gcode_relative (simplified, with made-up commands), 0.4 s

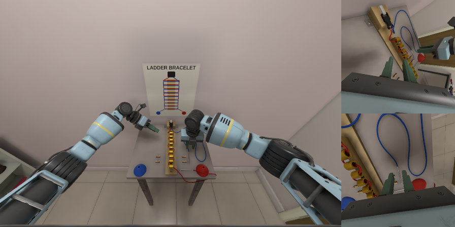R 507 -110 67, 0 -2 -100, -6 -100 2, 22. L 584 88 119, -1 -71 -70, -65 -53 54, 25. Base. Head 0 40. Camera 137 0 621, 77 0 -64, 0 -100 0

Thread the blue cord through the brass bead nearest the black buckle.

T1 G91 G1 X-1.8 Y-0.2 Z-9.9 A0.5 B0.0 C-0.5 S22.4
